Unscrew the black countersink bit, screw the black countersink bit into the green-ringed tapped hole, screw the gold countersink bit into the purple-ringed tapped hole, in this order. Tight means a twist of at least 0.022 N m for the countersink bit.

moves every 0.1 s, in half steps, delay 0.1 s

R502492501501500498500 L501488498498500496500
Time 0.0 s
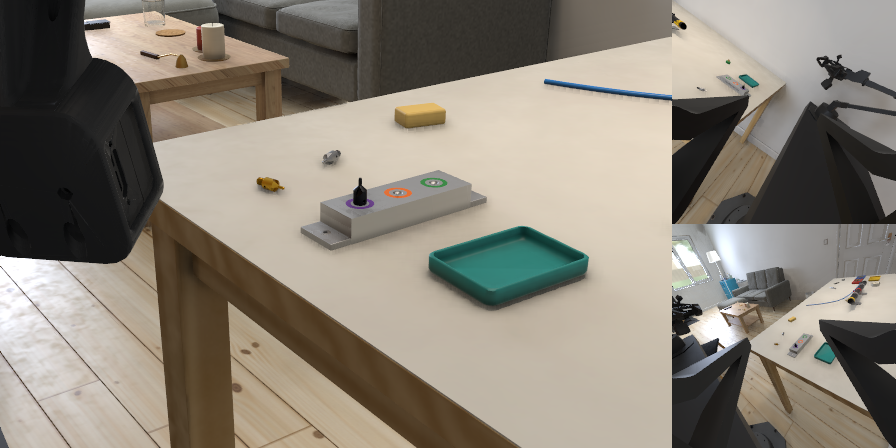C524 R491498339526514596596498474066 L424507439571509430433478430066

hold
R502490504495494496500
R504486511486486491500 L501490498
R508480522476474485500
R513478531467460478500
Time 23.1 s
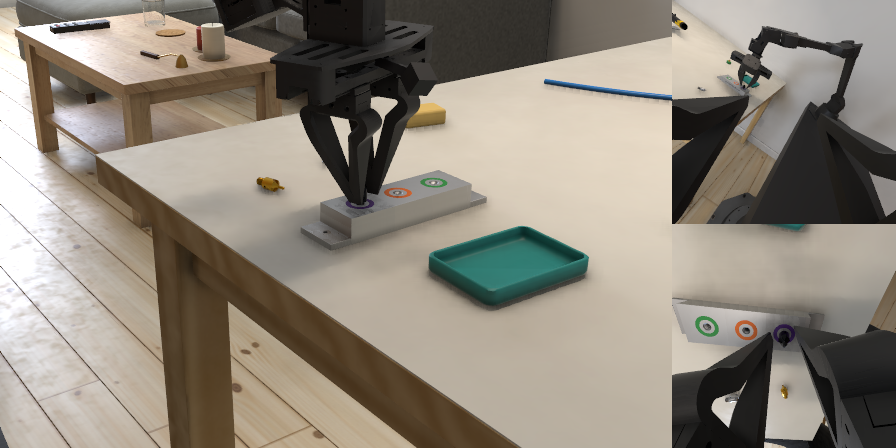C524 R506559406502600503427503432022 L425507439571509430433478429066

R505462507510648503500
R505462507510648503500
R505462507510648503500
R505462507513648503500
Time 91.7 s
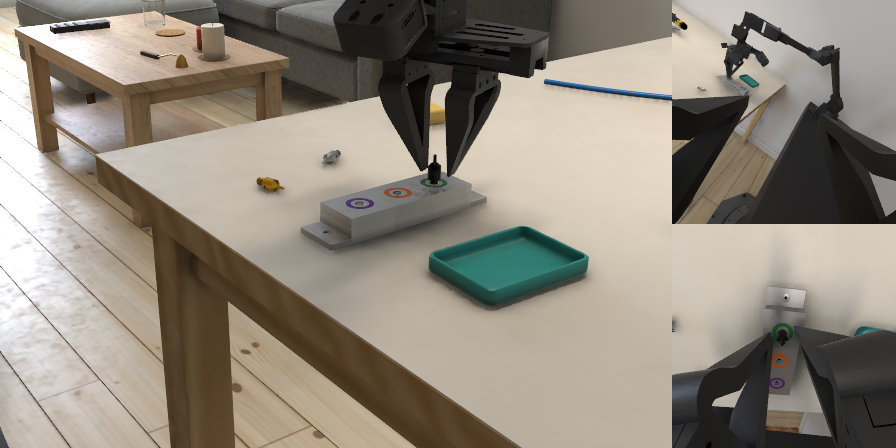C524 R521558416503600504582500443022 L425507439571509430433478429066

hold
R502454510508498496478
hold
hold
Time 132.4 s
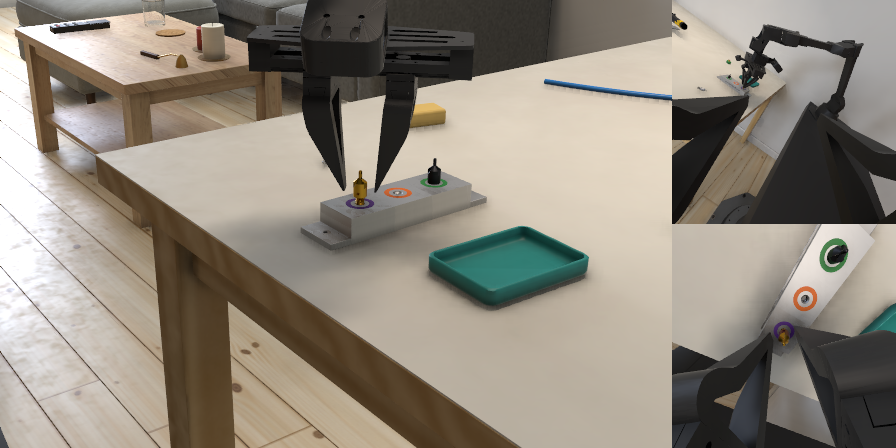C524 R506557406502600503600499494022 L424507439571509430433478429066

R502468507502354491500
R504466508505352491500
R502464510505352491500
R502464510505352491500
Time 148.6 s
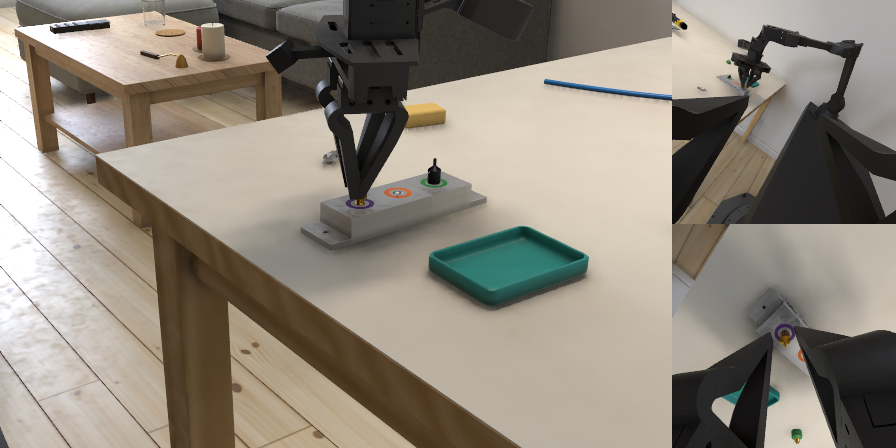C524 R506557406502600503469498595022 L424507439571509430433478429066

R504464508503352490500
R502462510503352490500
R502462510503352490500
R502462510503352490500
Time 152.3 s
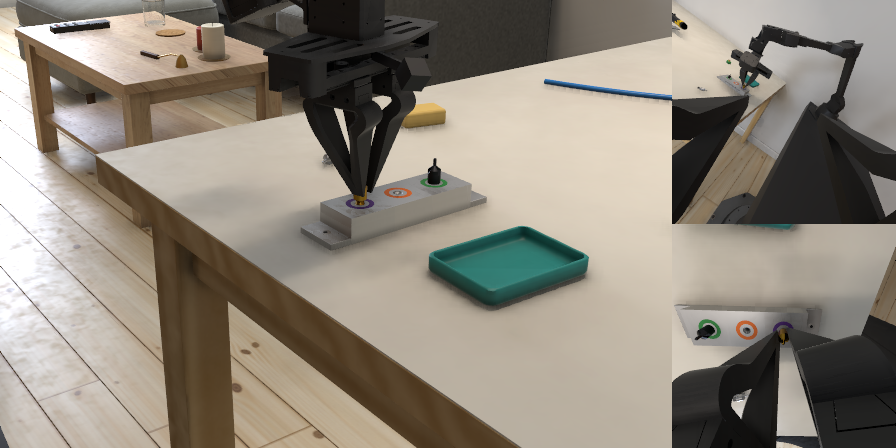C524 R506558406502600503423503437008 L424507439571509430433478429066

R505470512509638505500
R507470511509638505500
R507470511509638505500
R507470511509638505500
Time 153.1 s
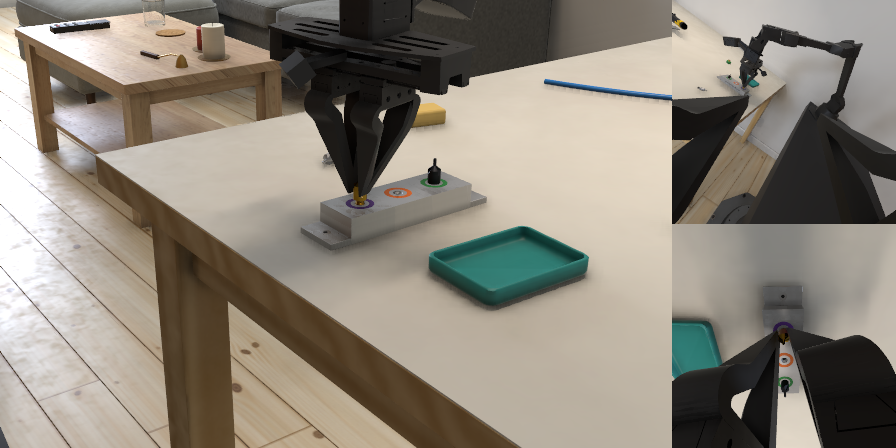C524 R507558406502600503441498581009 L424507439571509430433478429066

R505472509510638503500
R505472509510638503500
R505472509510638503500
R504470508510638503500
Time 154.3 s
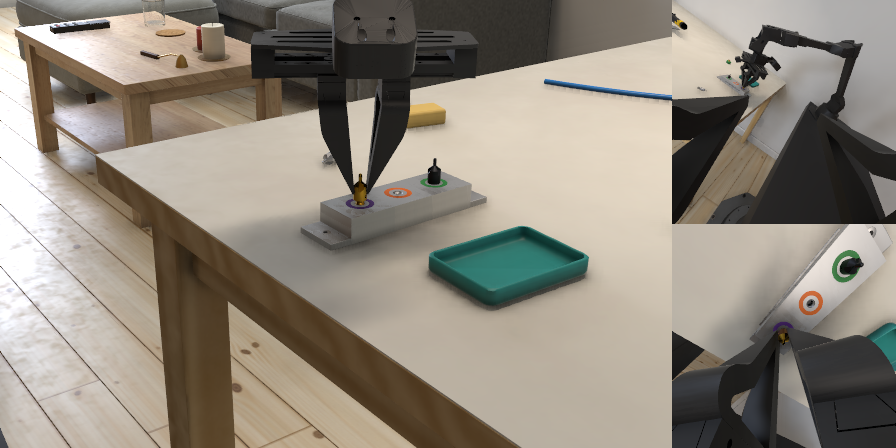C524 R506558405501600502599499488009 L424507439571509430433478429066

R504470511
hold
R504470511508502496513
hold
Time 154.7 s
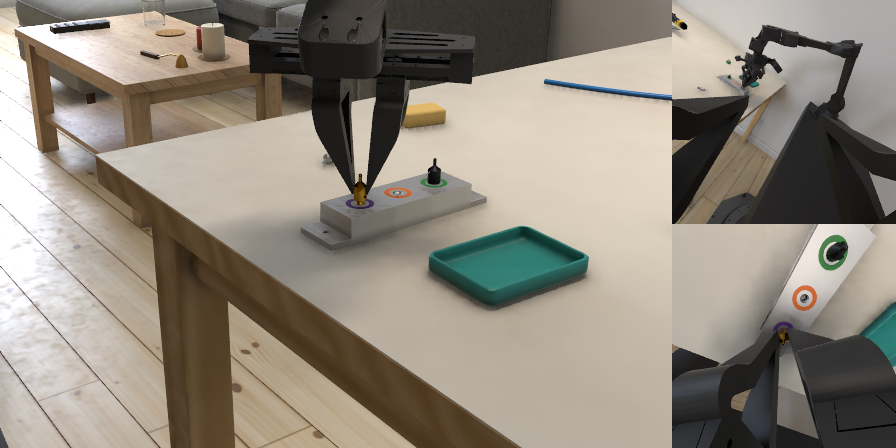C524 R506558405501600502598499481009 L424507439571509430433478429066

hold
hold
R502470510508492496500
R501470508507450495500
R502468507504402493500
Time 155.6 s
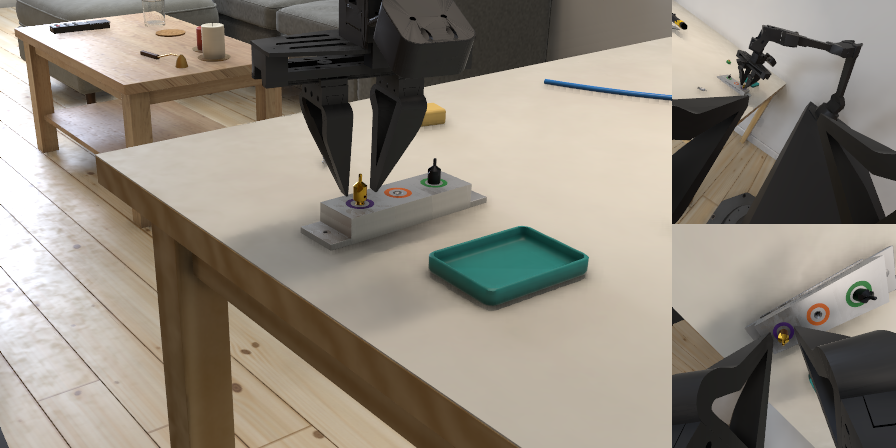C524 R507558405502600503584497554022 L424507439571509430433478429066

R501462508505352491500
R501462508505352491500
R501464508505352491500
R501464508505352491500
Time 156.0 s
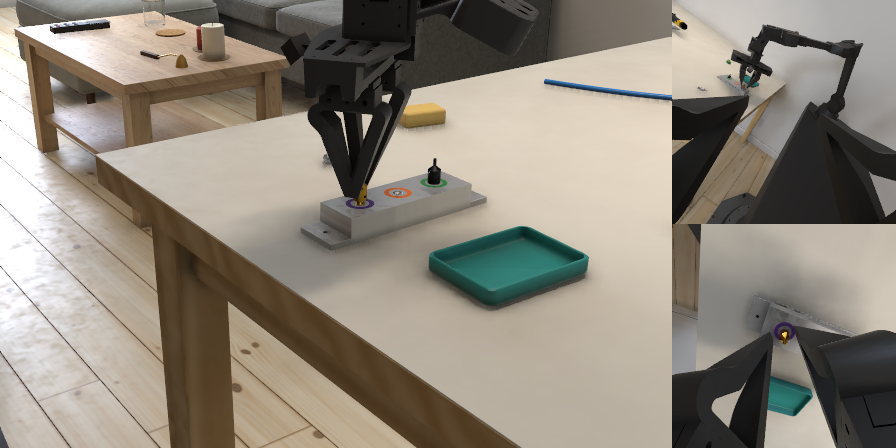C524 R506557406502600503512497599022 L424507439571509430433478429066

R501464508505352491500
R501464508503352490500
R501464508503352490500
R499464507503352490500
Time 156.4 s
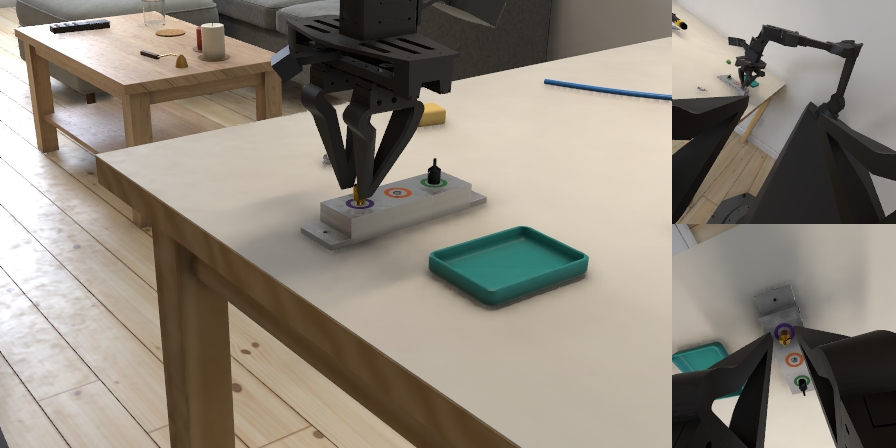C524 R506557406502600503431499573022 L424507439571509430433478429066

R499464507505352491500
R499464507505352491500
R501464508505352491500
R501464508505352491500
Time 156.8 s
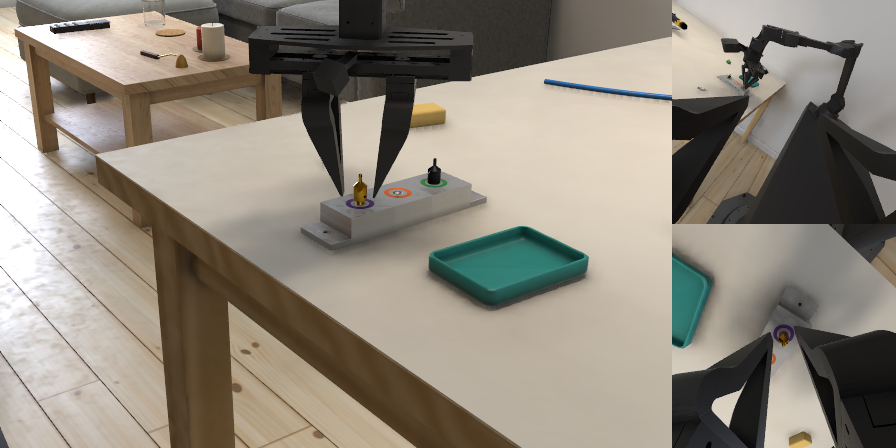C524 R506558405502600503400502494022 L424507439571509430433478429066

R502464510505352491500
R502464510506352489500
R502464510506352489500
R504464508506354489500
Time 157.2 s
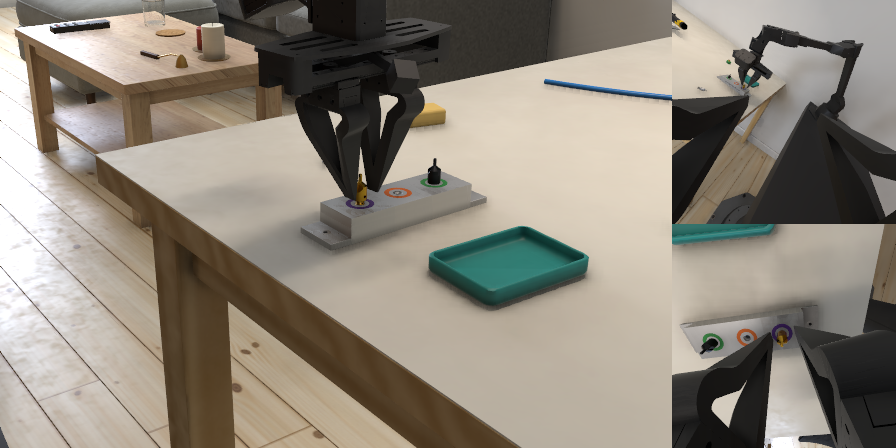C524 R506558405502600503441503419022 L424507439571509430433478429066

R502464507503354490500
R502462507503352490500
R502462507503352490500
R502464507503354490500
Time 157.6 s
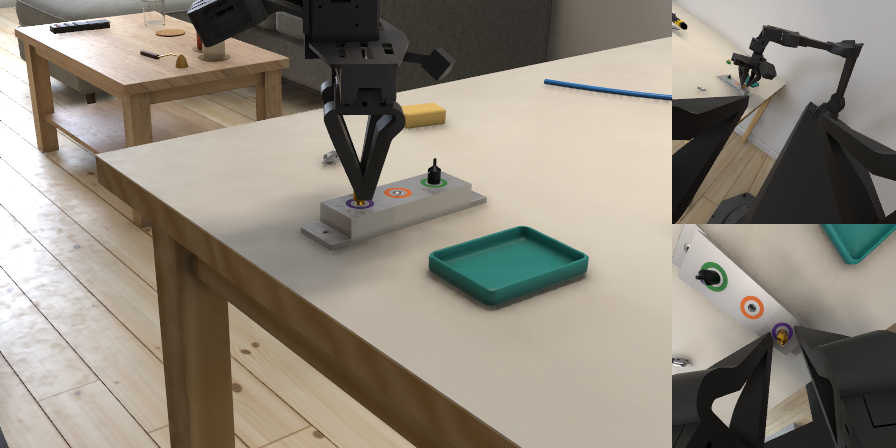C524 R506558405502600503524503403022 L424507439571509430433478429066

R502464507505372491500
R502464507505396491500
R504464508506434492500
hold
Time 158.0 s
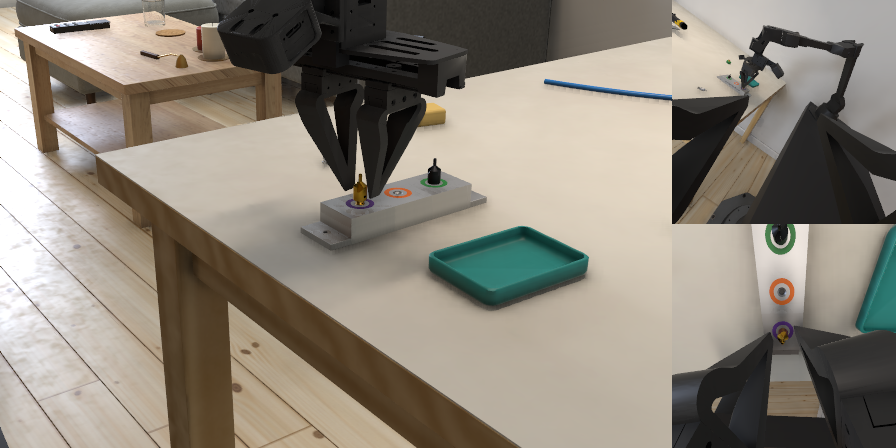C524 R506558405502600503582500443022 L424507439571509430433478429066

R502462510508488496500
hold
hold
R501464508508500496478
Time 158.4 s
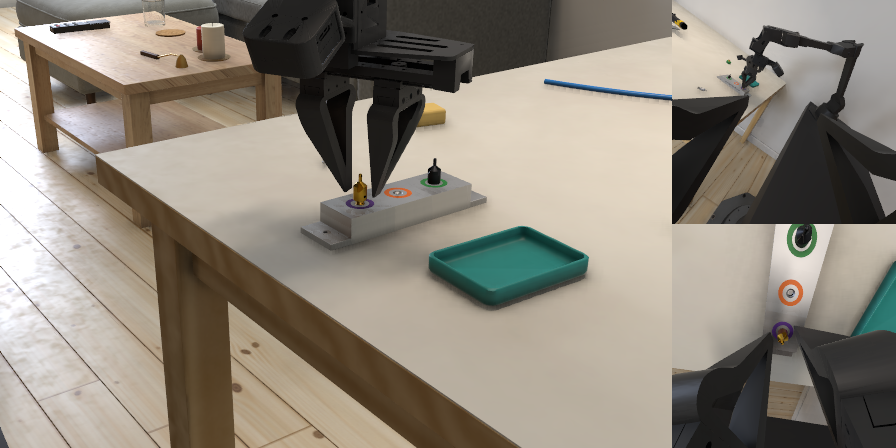C524 R506558405502600503587500450022 L424507439571509430433478429066

hold
hold
hold
R502464510507508498500
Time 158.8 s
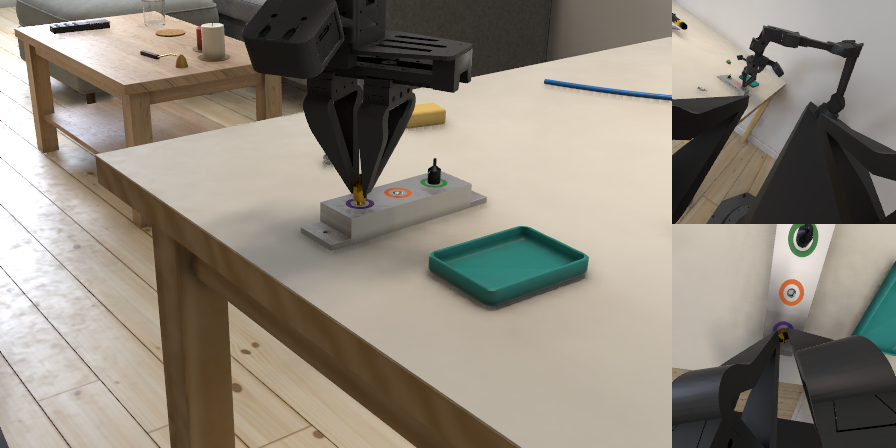C524 R506558405502600503587500450008 L424507439571509430433478429066

R502466510508546499500
R501470511510588503500
R503470513509622505500
R503470513511634506500
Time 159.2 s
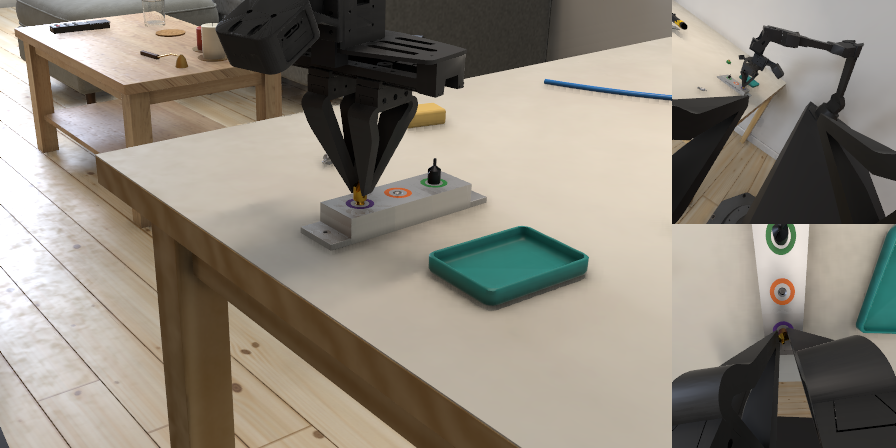C524 R506558405502600503560501420008 L424507439571509430433478429066

R503470513509638505500
R504470514509638505500
R504470514509638505500
R504470514509638505500
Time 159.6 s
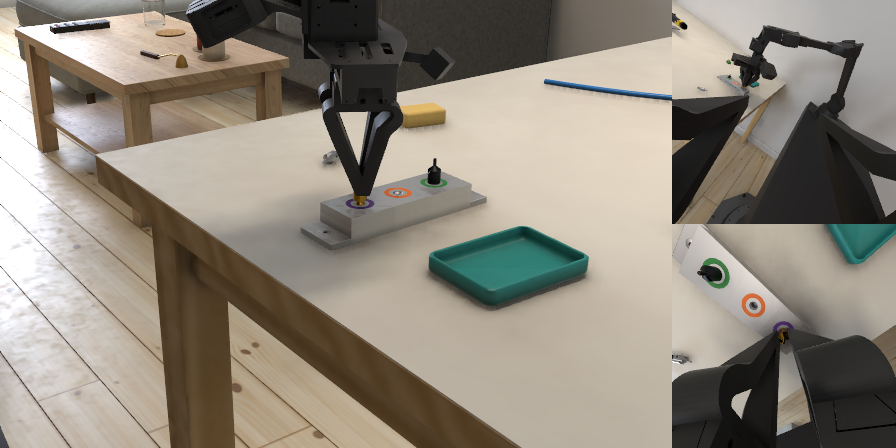C524 R506558406502600504484504401008 L424507439571509430433478429066

R504470514509638505500
R504470514509638505500
R505470512509638505500
R505470512509638505500
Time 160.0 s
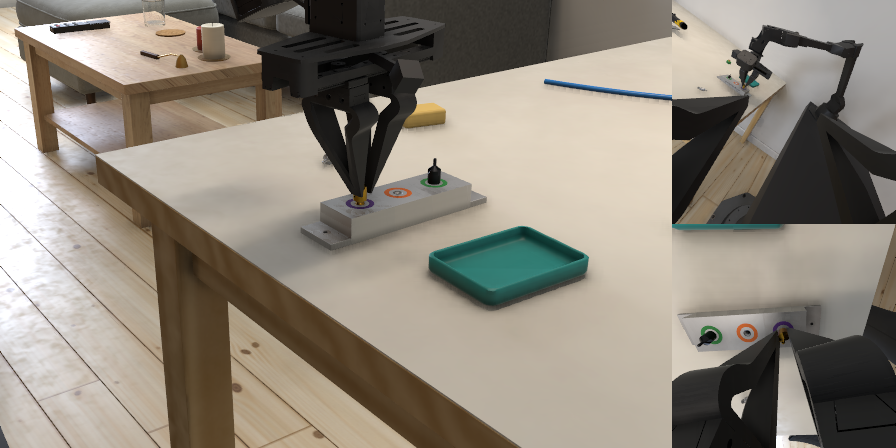C524 R506558406502600504417504445009 L424507439571509430433478429066

R505470512509638505500
R507470511509638505500
R507470511509638505500
R507470511509638505500
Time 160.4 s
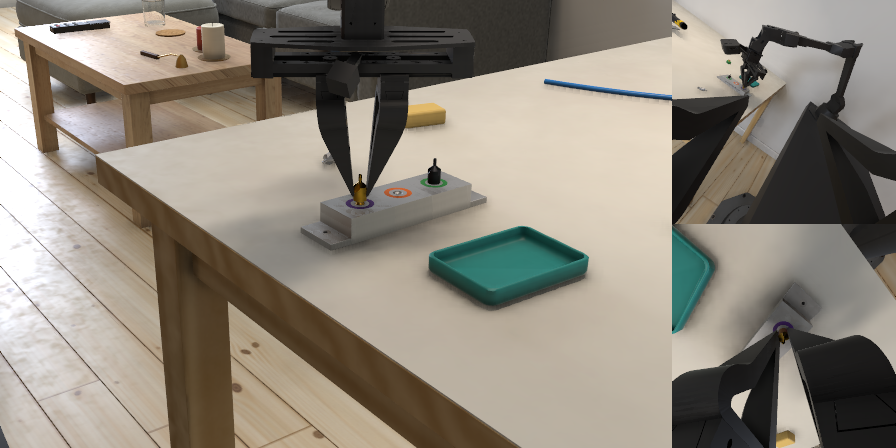C524 R506558406502600504403501523009 L424507439571509430433478429066

R507470511509638505500
R505470509509638505500
R505470509509638505500
R505470509509638505500
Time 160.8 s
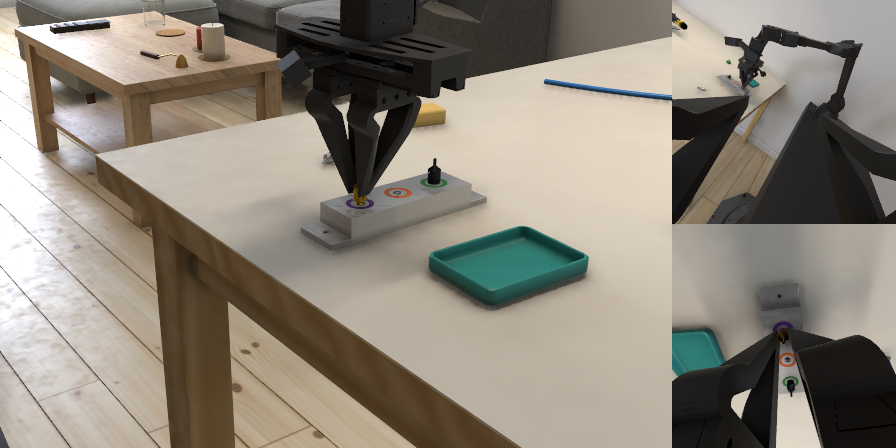C524 R507558406502600504450498586009 L424507439571509430433478429066

R504470508509638505500
R504470508509638505500
R504470508510638503500
R504470508510638503500
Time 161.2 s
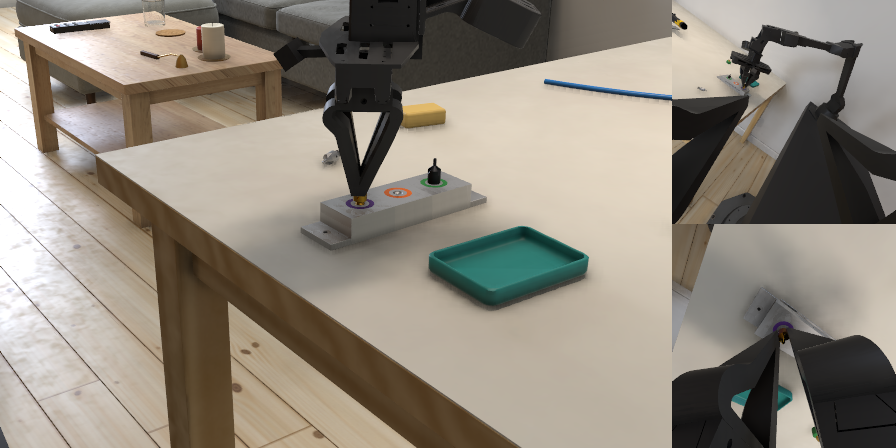C524 R507558406502600503528497596009 L424507439571509430433478429066

R501470508510638503500
R501470508510638503500
R501470508510636503500
R500470510510634503500
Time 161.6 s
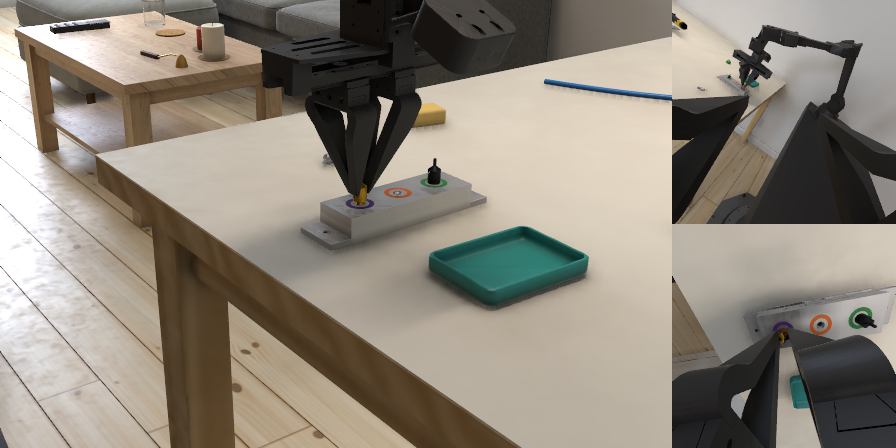C524 R507558405502600502589497545009 L424507439571509430433478429066

R500470510512620502500
R501470511512602502500
R502470510510564500500
R502470510508532499500
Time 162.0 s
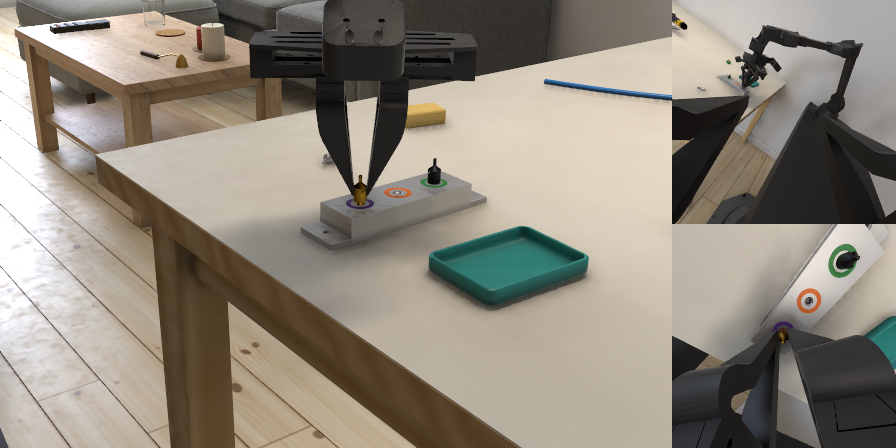C524 R506558405501600503599499484009 L424507439571509430433478429066

hold
hold
R504470511508502496513
hold
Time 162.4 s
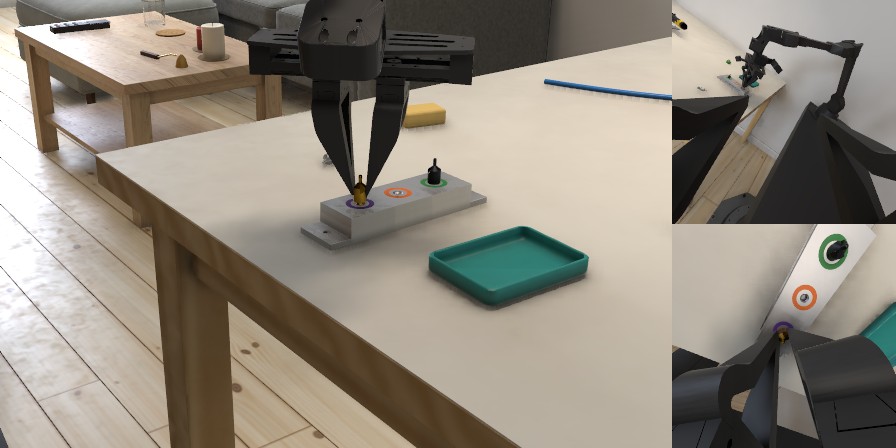C524 R506558405501600503598499480017 L424507439571509430433478429066

hold
hold
R502470510507492498500
R502470507505450497500
R502470507504402493500
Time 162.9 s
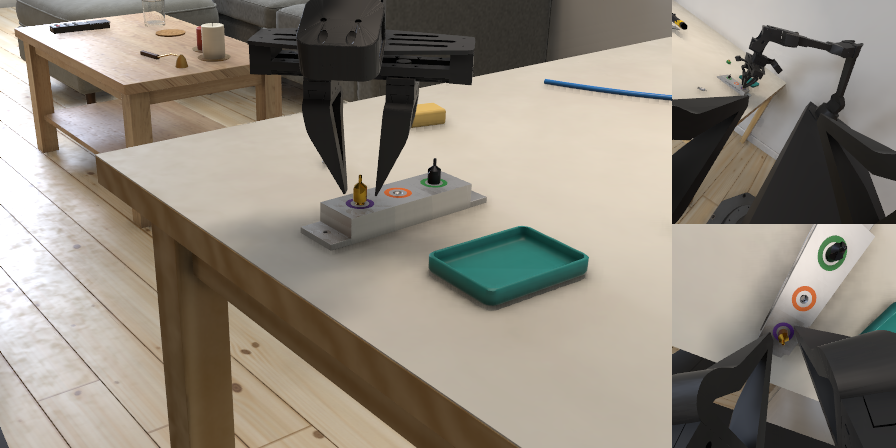C524 R506558405502600503598499482022 L424507439571509430433478429066

R502468507502366491500
R502466507503354490500
R501464508503352490500
R501462508505352491500
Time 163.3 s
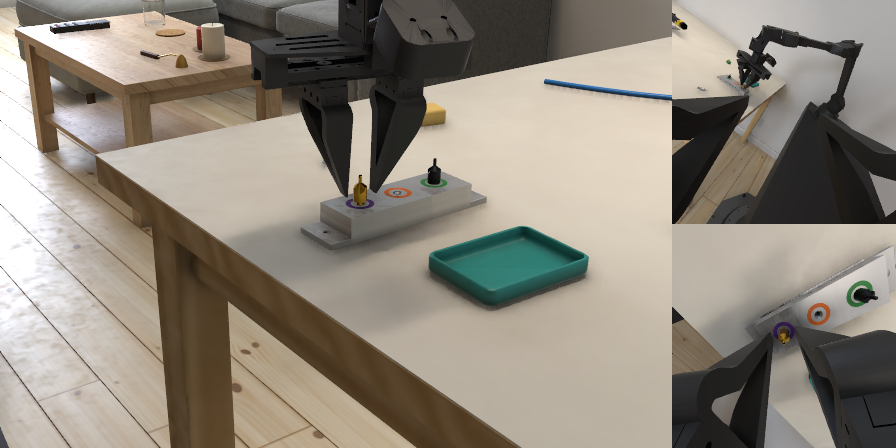C524 R506558405502600503584497554022 L424507439571509430433478429066

R501462508505352491500
R502462510505352491500
R502462510505352491500
R502462510505352491500
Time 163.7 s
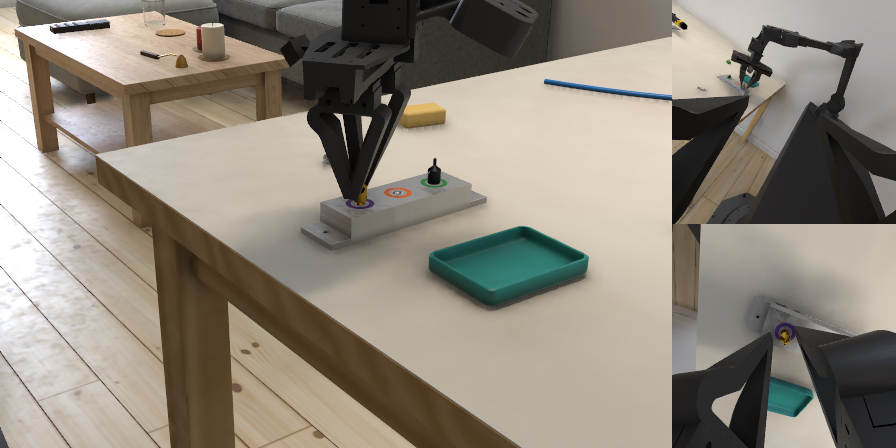C524 R506558405502600503512497599022 L424507439571509430433478429066

R502462510503352490500
R502462510503352490500
R502462510503352490500
R502464510505352491500
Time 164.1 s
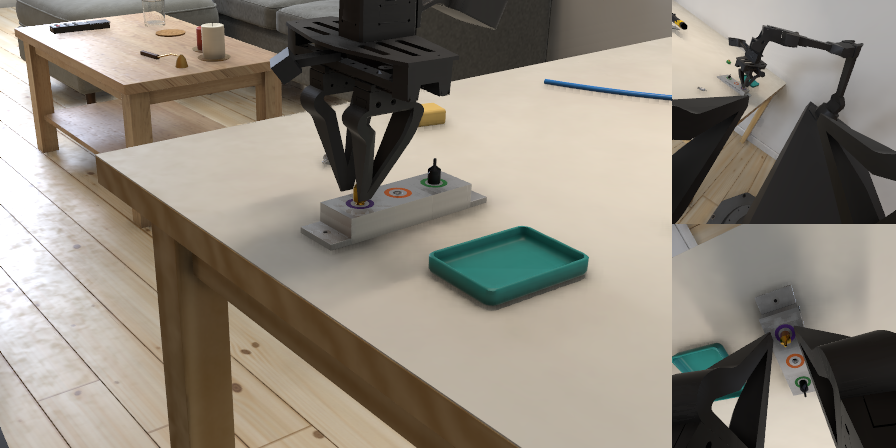C524 R506558405502600503432499573022 L424507439571509430433478429066

R502464510505352491500
R502462510505352491500
R502462510506352489500
R502464510506352489500
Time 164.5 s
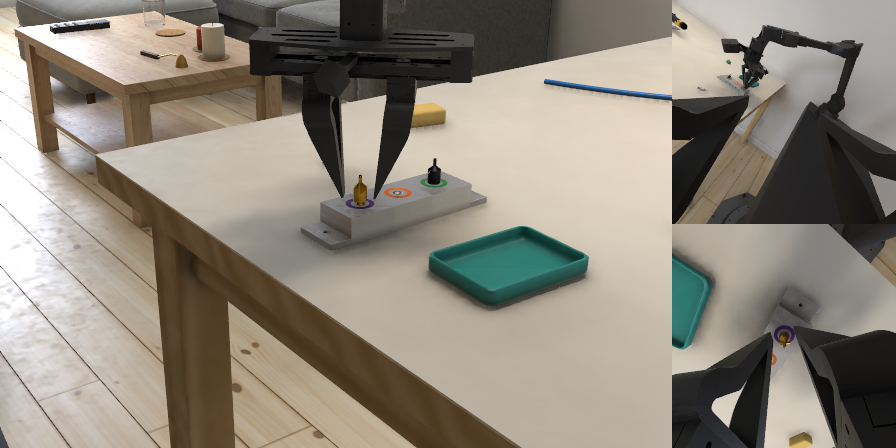C524 R506558405502600503400502494022 L424507439571509430433478429066

R502464510506352489500
R502464510505352491500
R501464508503352490500
R501464508503352490500
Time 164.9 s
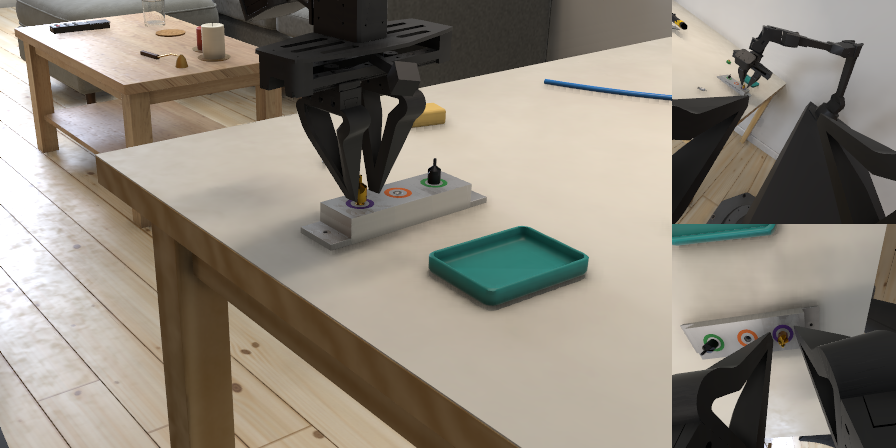C524 R506558405502600503441504419022 L424507439571509430433478429066

R501464508503352490500
R501464508503352490500
R501464508503352490500
R501464508503356490500
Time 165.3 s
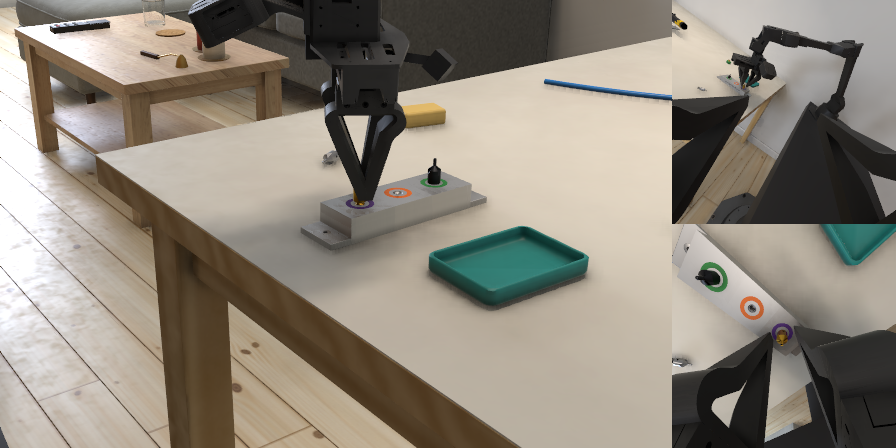C524 R506558405502600503524503403022 L424507439571509430433478429066

R501464508505372491500
R501464508506396492500
R502464510508434494500
hold
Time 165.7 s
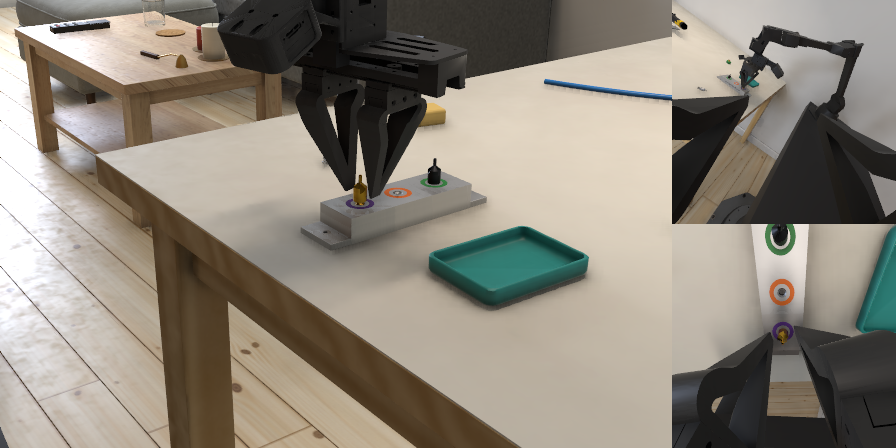C524 R506558405502600503582500443022 L424507439571509430433478429066

R502462510508490496500
hold
hold
R501462508507498498478
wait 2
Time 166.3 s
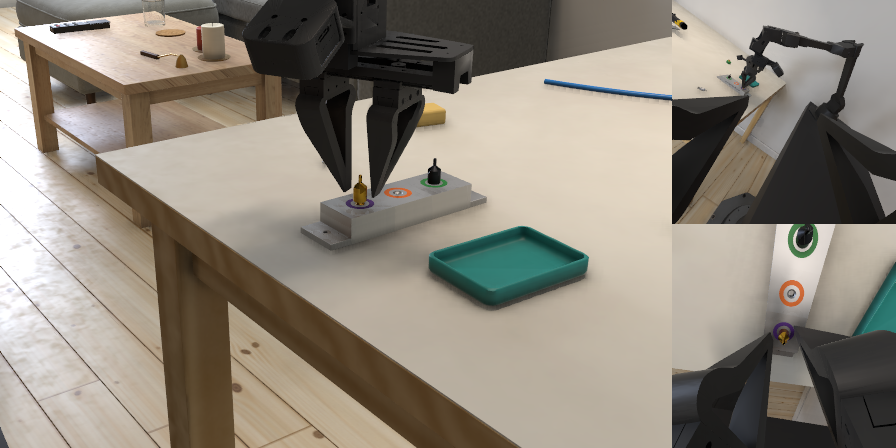C524 R506558405502600503587500450022 L424507439571509430433478429066

R502462510
hold
hold
hold
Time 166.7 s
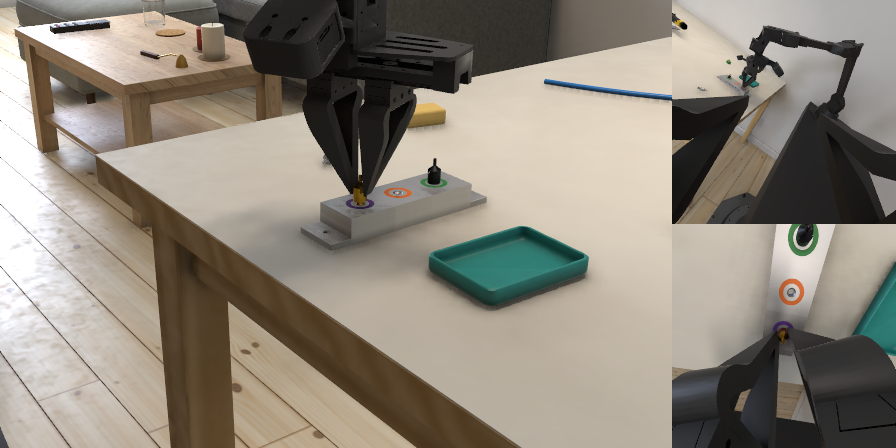C524 R506558405502600503587500450008 L424507439571509430433478429066

hold
R502464510508508496500
R503466513508546499500
R504470514509590502500
R504470514510622503500
R504470514510634503500
